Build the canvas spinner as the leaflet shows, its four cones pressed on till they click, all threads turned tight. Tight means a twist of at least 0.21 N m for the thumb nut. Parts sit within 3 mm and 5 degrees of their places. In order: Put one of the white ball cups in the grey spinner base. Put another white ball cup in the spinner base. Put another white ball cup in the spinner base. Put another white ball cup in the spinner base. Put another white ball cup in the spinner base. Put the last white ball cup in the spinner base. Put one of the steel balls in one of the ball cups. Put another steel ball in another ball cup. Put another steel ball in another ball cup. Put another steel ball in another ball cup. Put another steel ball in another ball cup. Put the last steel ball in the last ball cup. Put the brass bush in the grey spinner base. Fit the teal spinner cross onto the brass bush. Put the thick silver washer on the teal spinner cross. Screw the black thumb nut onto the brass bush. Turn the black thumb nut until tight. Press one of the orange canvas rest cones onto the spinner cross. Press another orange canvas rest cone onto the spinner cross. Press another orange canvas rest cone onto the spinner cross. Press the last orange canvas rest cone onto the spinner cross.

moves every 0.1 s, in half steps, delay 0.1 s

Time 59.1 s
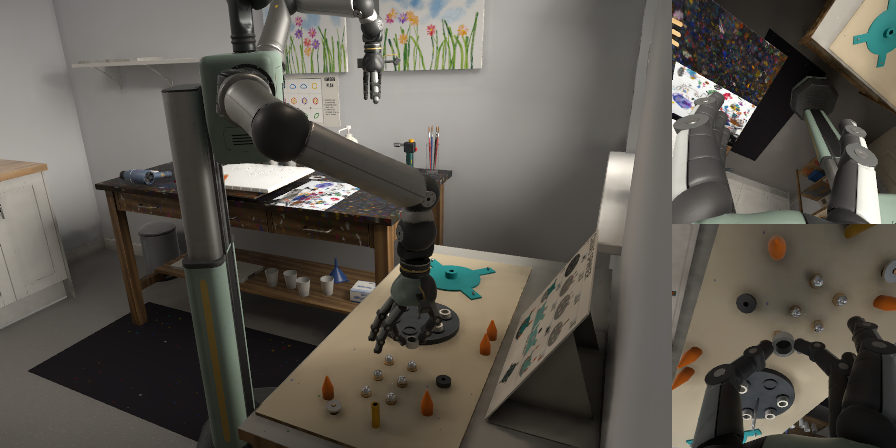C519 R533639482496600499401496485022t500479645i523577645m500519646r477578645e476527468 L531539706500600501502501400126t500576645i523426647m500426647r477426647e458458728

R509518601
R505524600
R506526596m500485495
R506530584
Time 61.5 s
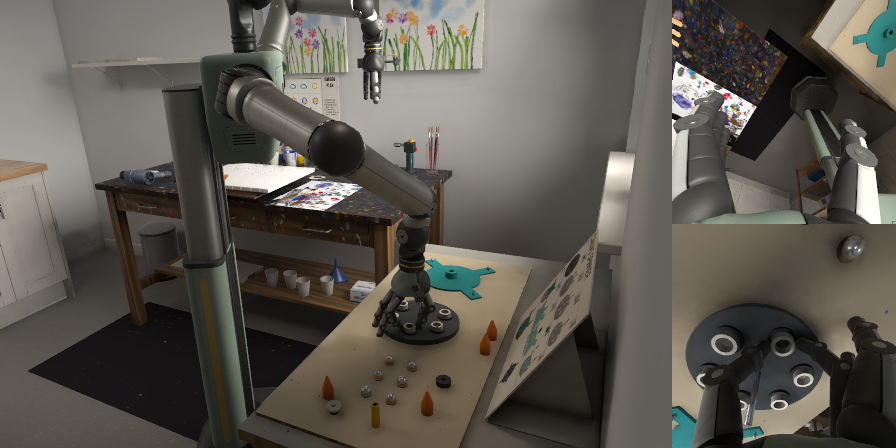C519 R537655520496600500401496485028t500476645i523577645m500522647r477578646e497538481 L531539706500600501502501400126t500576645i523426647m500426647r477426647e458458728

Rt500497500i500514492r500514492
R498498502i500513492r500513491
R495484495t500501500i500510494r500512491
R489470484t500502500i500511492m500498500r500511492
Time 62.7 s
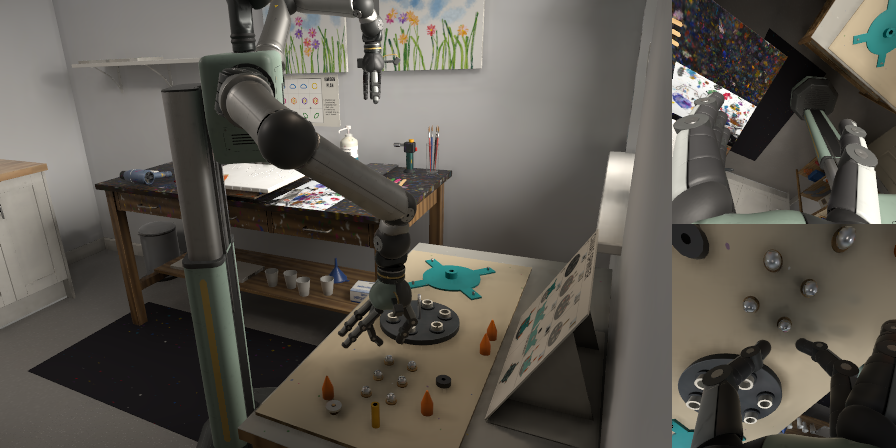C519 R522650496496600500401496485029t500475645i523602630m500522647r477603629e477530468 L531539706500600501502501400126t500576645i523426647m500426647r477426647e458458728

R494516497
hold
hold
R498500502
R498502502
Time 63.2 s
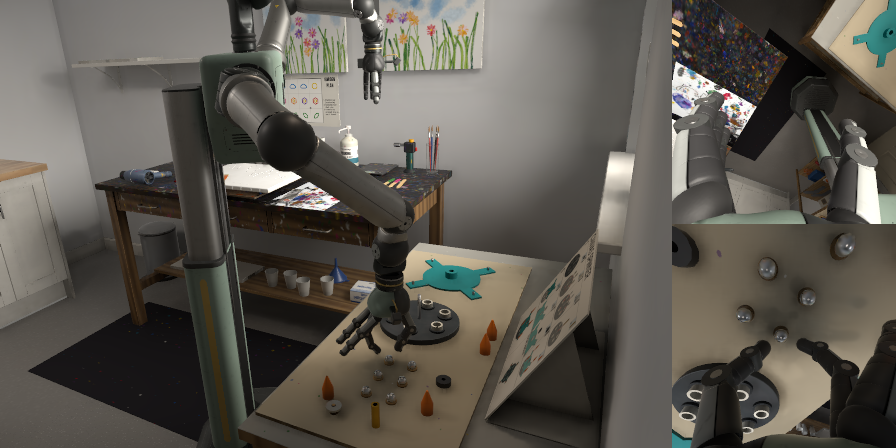C519 R521653495496600500401496485029t500475645i523603629m500522647r477603629e476531468 L531539706499600501502501400126t500576645i523426647m500426647r477426647e458458728

R499516504
R501528504
R499528504
R499522504t500501500m500498500
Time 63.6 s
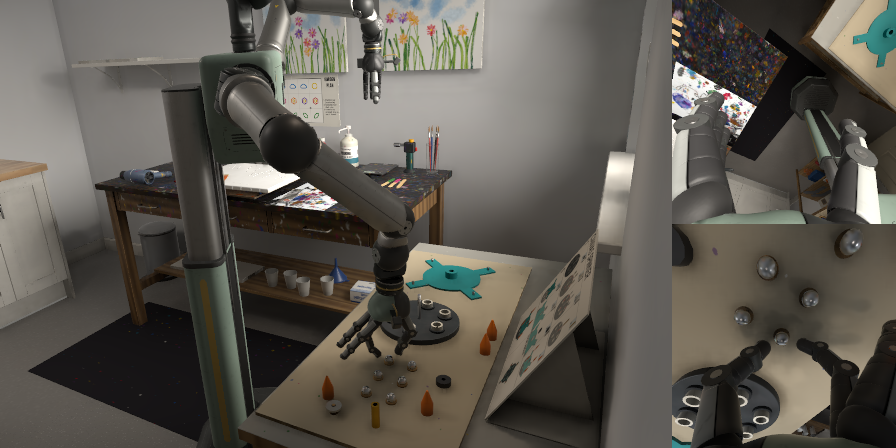C519 R521656495496600500401496485029t500475645i523603629m500522647r477603629e478532469 L531539706500600501502501400126t500576645i523426647m500426647r477426647e458458728

R498514502t500504500m500495500
R496506501m500495500
Rt500504501m500494500
Rt500504501m500495500
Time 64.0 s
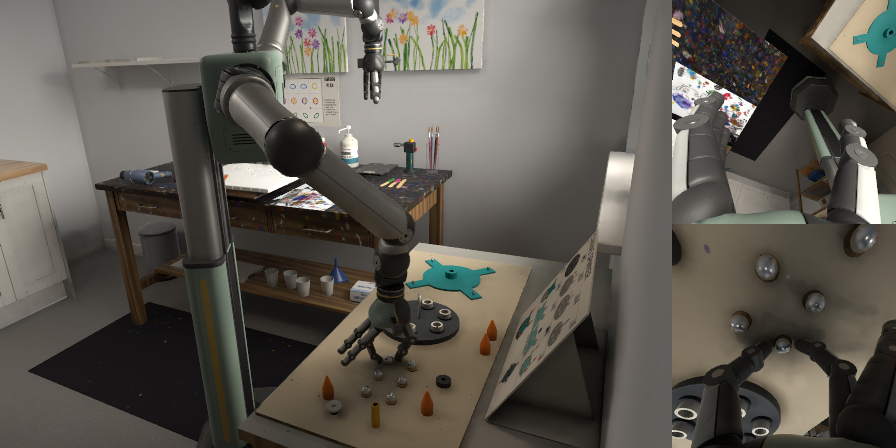C519 R522660495496600500401496485024t500478645i523603629m500519647r477603629e479534470 L531539706500600501502501400126t500576645i523426647m500426647r477426647e458458728

Rt500505500
Rt500501499
Rt500505498i500498501m500493497r500498501
Rt500508497i500494505m500486495r500495505
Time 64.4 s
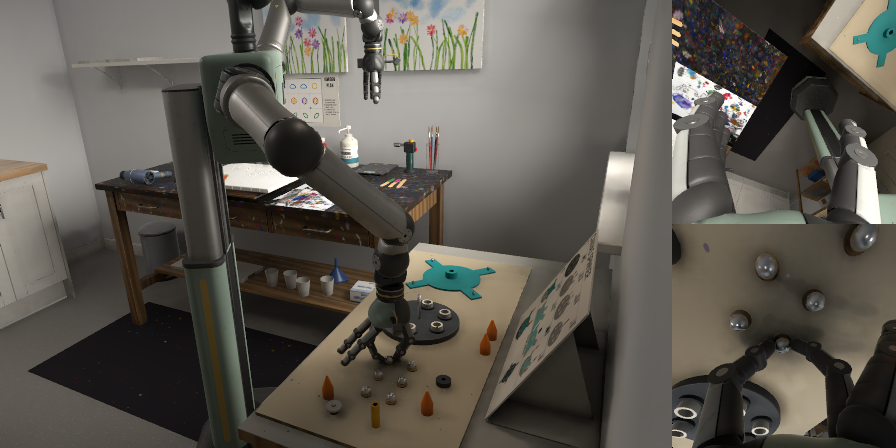C519 R522660495496600500401496485017t500480645i523603629m500515647r477603629e479534470 L531539706500600501502501400126t500576645i523426647m500426647r477426647e458458728

R499496504t500511496i500494505m500483493r500494505
R501478506i500494505r500494505
R504456511t500511496i500494505r500494505
R512436526500502500500i500493505r500494505
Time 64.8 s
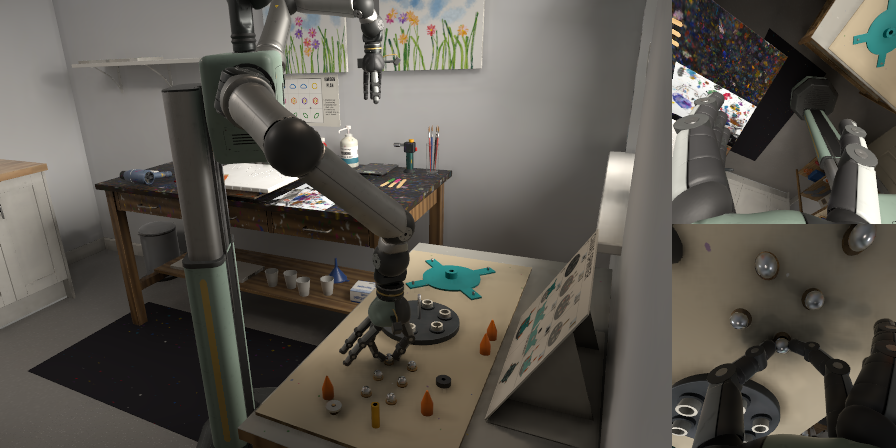C519 R522658495496600500401496485014t500481645i523597634m500513646r477597634e479533470 L531539706500600501502501400126t500576645i523426647m500426647r477426647e458458728

R521424544500504500500i500493504r500493505
R528428560500506500500i500493504
R538436574500506502500i500493504r500497502e540484515
R545448583500504502500i500493504r500497502e558490526
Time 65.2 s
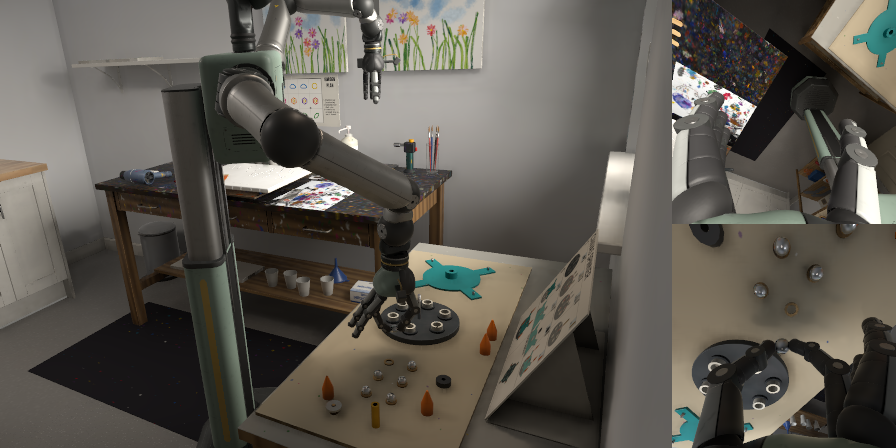C519 R526643503497600500401497488014t500481645i523588639m500513646r477589640e479529469 L531539706500600501502501400126t500576645i523426647m500426647r477426647e458458728

R546460587498504502500i500493504r500496502e563498533
R547472591500506500500i500493503r500497501e564504540
R547482593500506500500e567502546
R547498593500506500500r500496502
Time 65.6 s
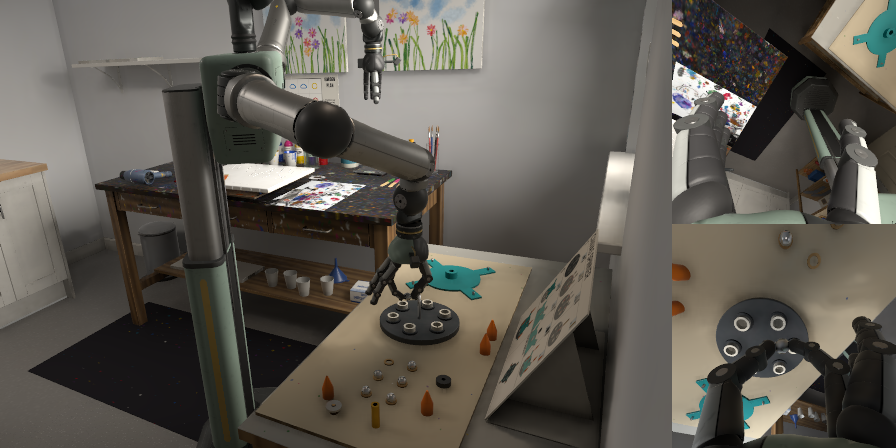C519 R536633521496600500400496492014t500481645i523581644m500513646r477585642e494528477 L532539706499600501502501400126t500576645i523426647m500426647r477426647e458458728

R547512589500506500500r500494503
R545532583500504500500
R540552576500504500500
R527564555500504498500r500497501
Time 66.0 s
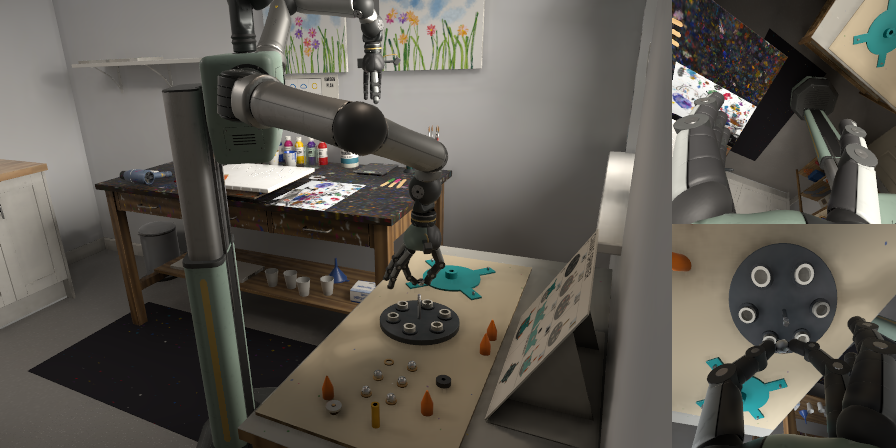C519 R547636541496600500400496496014t500481645i523577645m500513646r477580644e510531492 L531539706500600501502501400126t500576645i523426647m500426647r477426647e458458728

R515566533500504498500
R505558517
R501540506t500508497m500489495
R500522502t500503499m500496498r500501500
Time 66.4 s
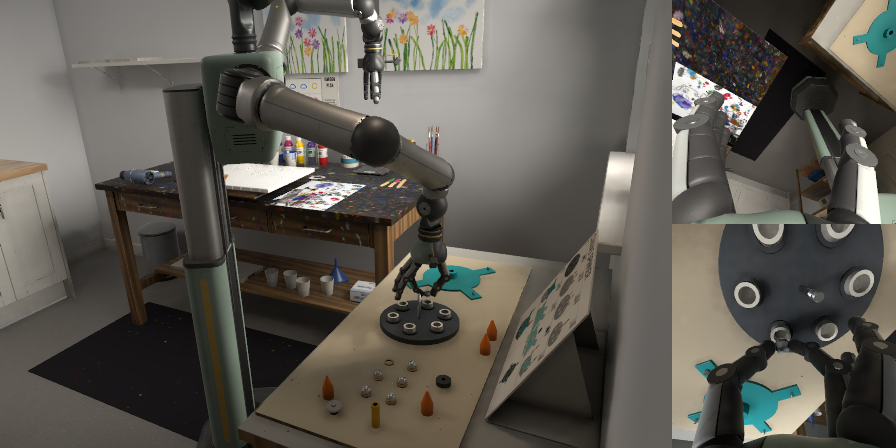C519 R552650550495600500400495499014t500481645i523577645m500513646r477577645e516540502 L531539706500600501502501400126t500576645i523426647m500426647r477426647e458458728

R497508504t500499500m500501500
hold
Rt500499500
Rt500499500m500501500
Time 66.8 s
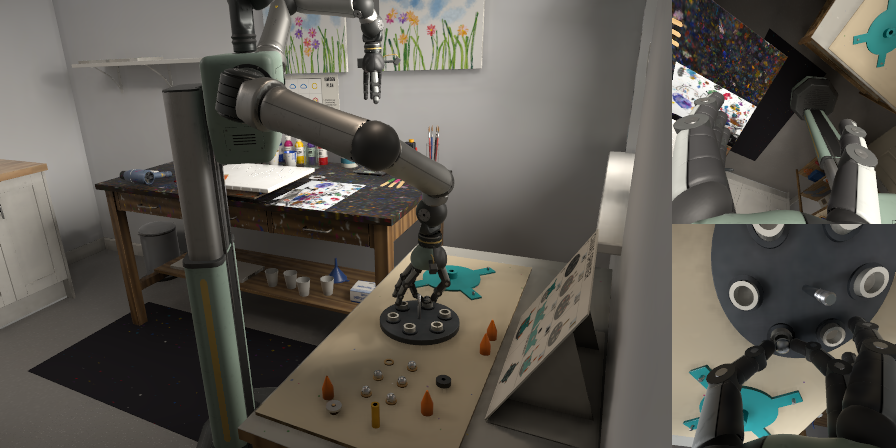C519 R552652550496600500400496499017t500480645i523577645m500515646r477579645e516542503 L531539706500600501502501400126t500576645i523426647m500426647r477426647e458458728

Rt500497500i500502499m500503500r500501499
Rt500494500i500509495m500508500r500509495
Rt500496500i500514493m500506500r500514492
Rt500498500i500518490r500514492
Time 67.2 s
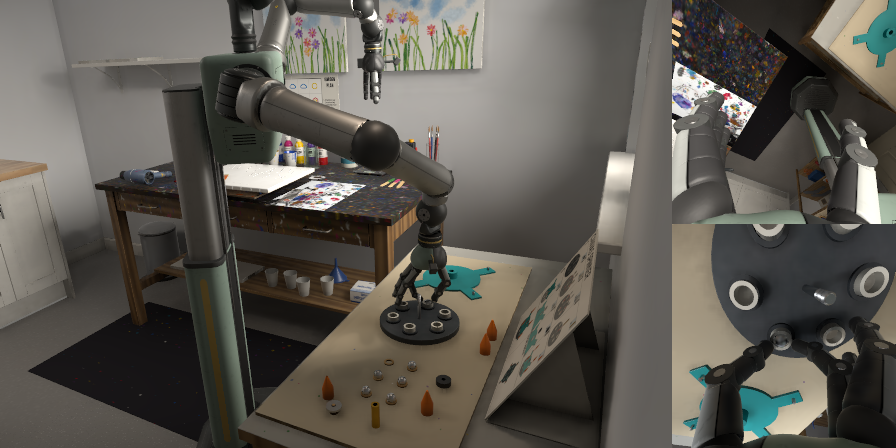C519 R552652550496600500400496499022t500478645i523580644m500517646r477580644e516542503 L531539706500600501502501400126t500576645i523426647m500426647r477426647e458458728

Rt500501500r500513491
Rt500501500i500510492m500501500r500511492
Ri500506495r500508493
Rr500505496
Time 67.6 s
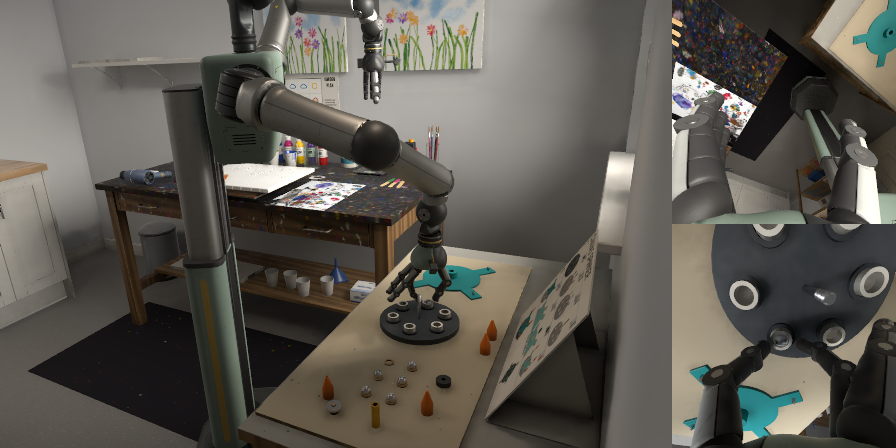C519 R552652550496600500400496499028t500476645i523598633m500521647r477597634e516542503 L531539706500600501502501400126t500576645i523426647m500426647r477426647e458458728

hold
Ri500503497r500503497
Rr500502498
R498498502t500499500m500501500r500502498
R498480500i500503497
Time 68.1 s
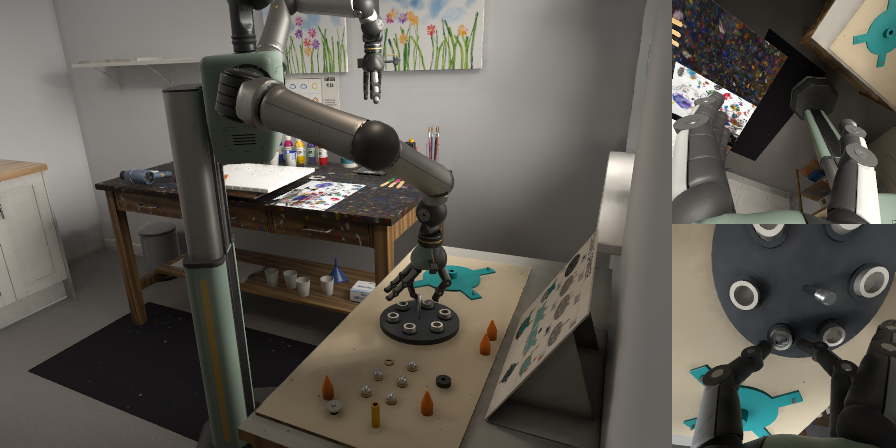C519 R552652550496600500400496499028t500476645i523601631m500522647r477601631e516542503 L531539706500600501502501400126t500576645i523426647m500426647r477426647e458458728

R496458497r500503497
R491438484498502500500
R486428465498506500500e472456449
R480438442500510500500i500503497e458456436
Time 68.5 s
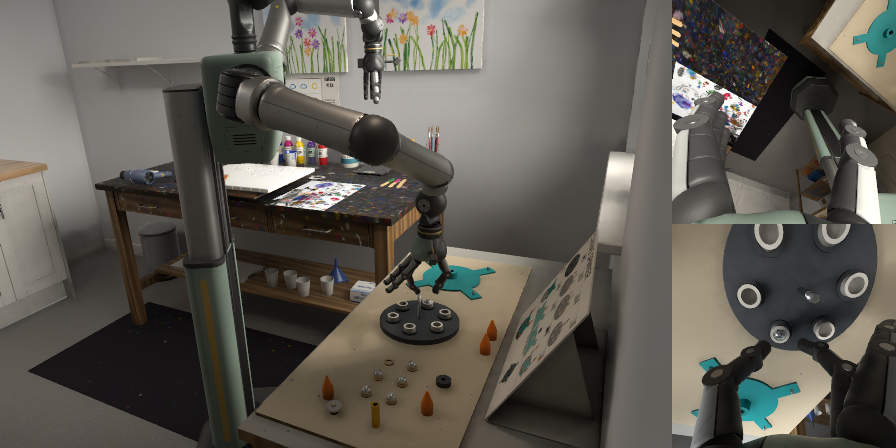C519 R551644548496600500400496499030t500476645i523601631m500523647r477601631e515537499 L531539706499600501502501400126t500576645i523426647m500426647r477426647e458458728

R473458424500510500500
R470476414500510502500
R471492410500510502500
R469506407500510500500
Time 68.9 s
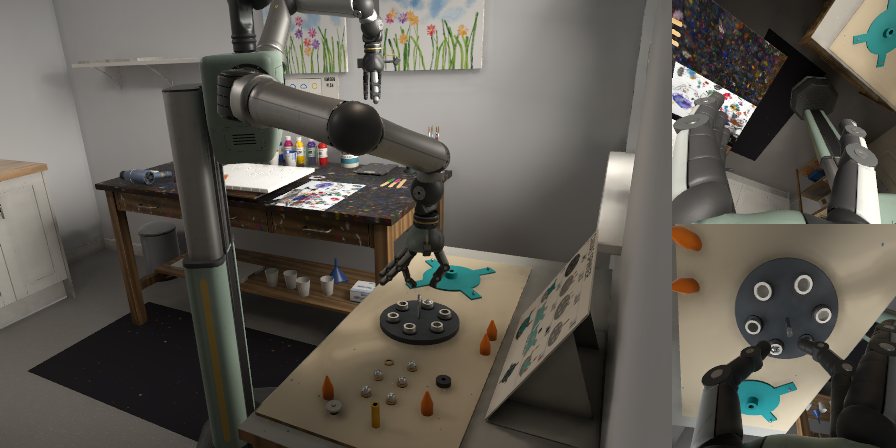C519 R547634532497600500400497506030t500475645i523601631m500523647r477600631e505530486 L531539706500600501502501400126t500576645i523426647m500426647r477426647e458458728

R467516409500510500500
R469524411500510500500
R471530412500510500500
R472538416500510500500
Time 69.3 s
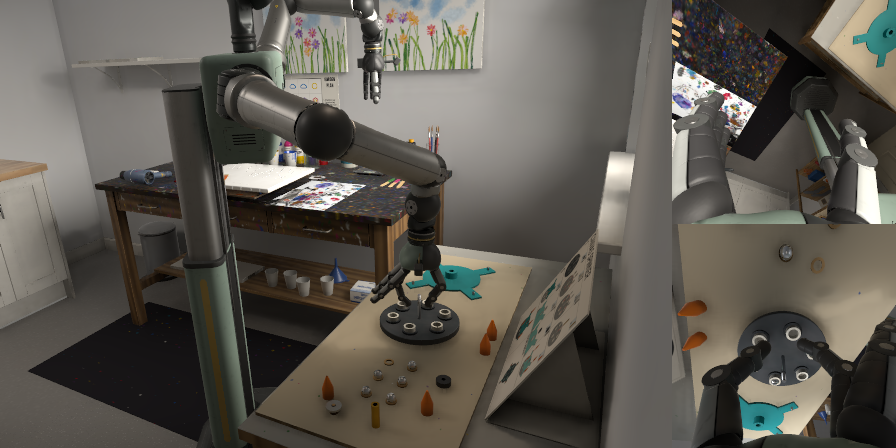C519 R540637511496600501401496514030t500475645i523601631m500523647r477600631e491529475 L531539706500600501502501400126t500576645i523426647m500426647r477426647e458458728

R473544422500510500500
R477548435500510500500
R482548450498508500500
R487540469498506500500
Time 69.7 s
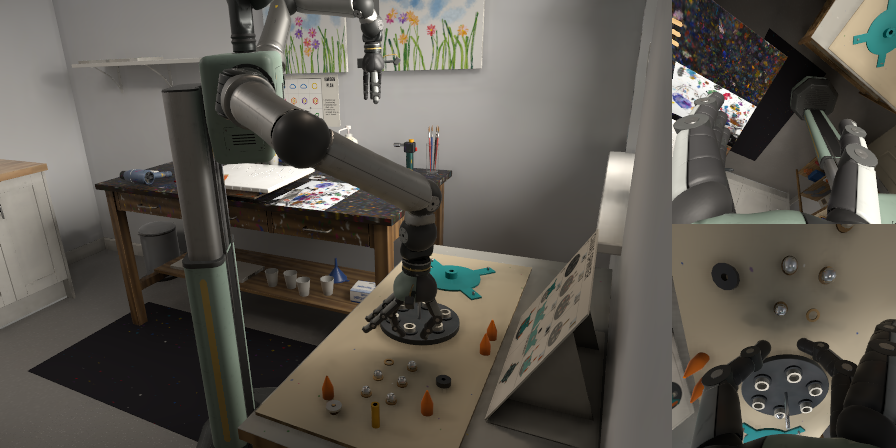C519 R535646493496600502402496522030t500475645i523600631m500523647r477600631e482531471 L531539706500600501502501400126t500576645i523426647m500426647r477426647e458458728

R492532486e507508505
R496518497
hold
hold
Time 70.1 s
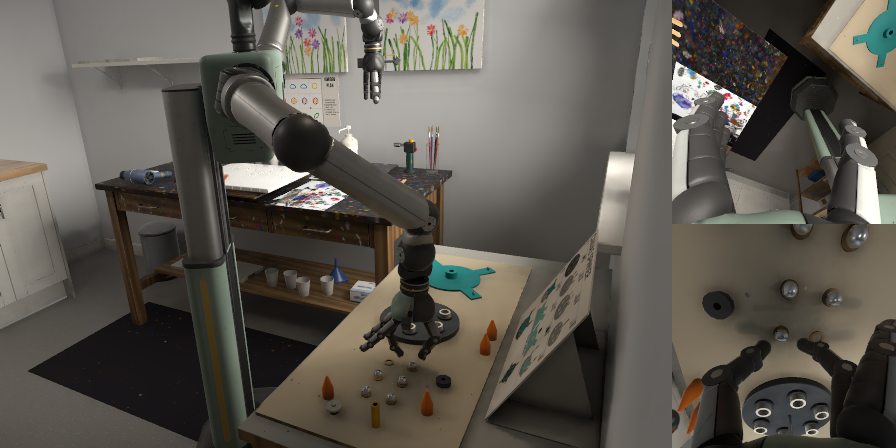C519 R534653488496600501403496524030t500475645i523600631m500523647r477600631e483532471 L531539706500600501502501400126t500576645i523426647m500426647r477426647e458458728

hold
R498514502
R500528502
R497530504
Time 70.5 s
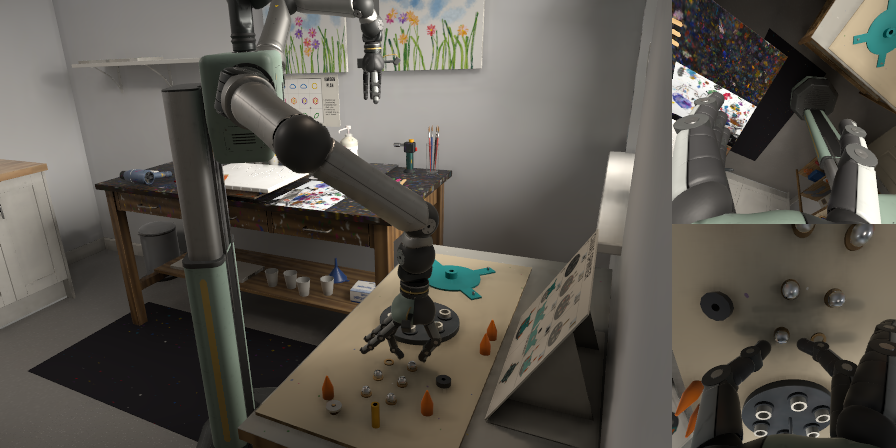C519 R533655488496600501403496524030t500475645i523600631m500523647r477600631e483533472 L531539706500600501502501400126t500576645i523426647m500426647r477426647e458458728

R499522504t500501500i500502498m500498500r500502498
R498514502t500505500m500495500
R498506502
Rt500505500m500495500
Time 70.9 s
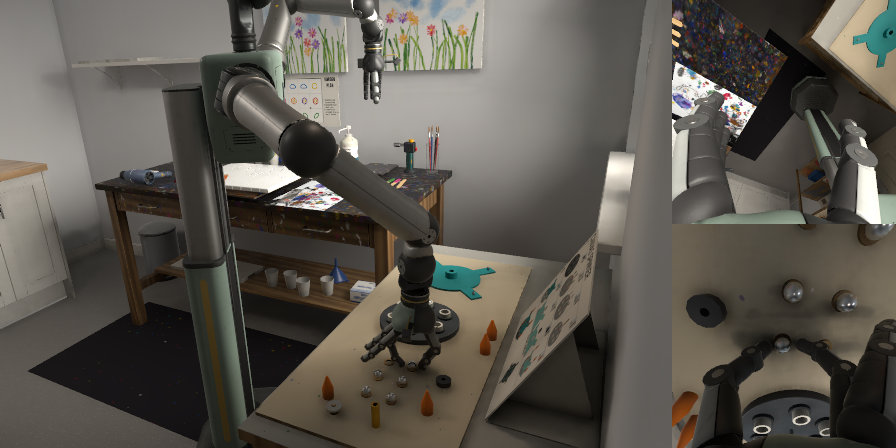C519 R534660488496600501403496524025t500477645i523600632m500520647r477600632e485535473 L531539706500600501502501400126t500576645i523426647m500426647r477426647e458458728

Rt500505500m500495500
Rt500505500
Rt500502499m500497499
Rt500506498i500501499m500492497r500501499
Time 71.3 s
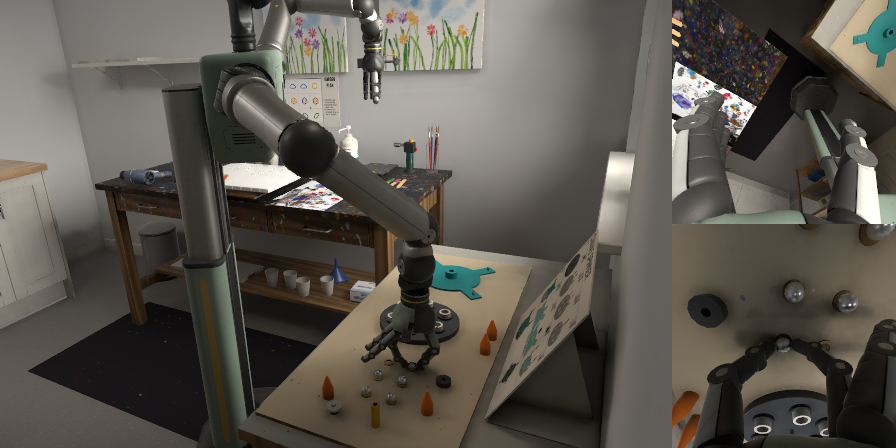C519 R534660488496600501403496524017t500481645i523600632m500516647r477600632e485535473 L531539706500600501502501400126t500576645i523426647m500426647r477426647e458458728

Rt500509496i500498502m500486494r500498501
R497498504t500511496i500495504m500485494r500495504
R496478510i500494505r500494504
R499454518500502500500i500494505r500496503
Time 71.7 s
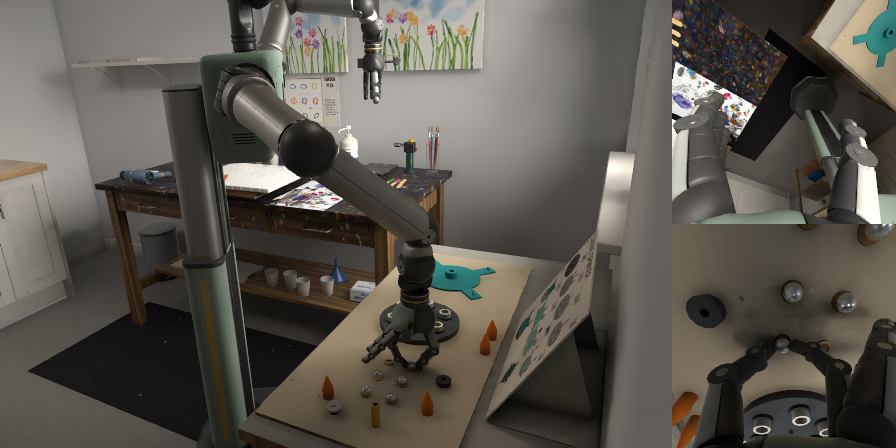C519 R533659488496600501403496524014t500482644i523596635m500514646r477594637e485535473 L531539706500600501502501400126t500576645i523426647m500426647r477426647e458458728

R499436540500506500500i500494504r500497502
R499430565500510500500
R501436585500510500500
R502448594500512500500
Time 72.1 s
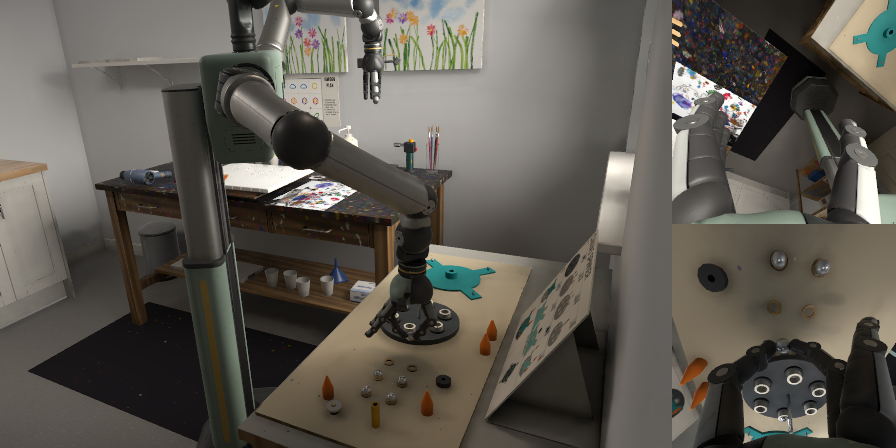C519 R534645499497600501404497529014t500482644i523586642m500514646r477587641e482531471 L531539706500600501502501400126t500576645i523426647m500426647r477426647e458458728

R502460604500512502500
R502472606500512502500e545498524
R501484610500512500500
R502496608500512500500
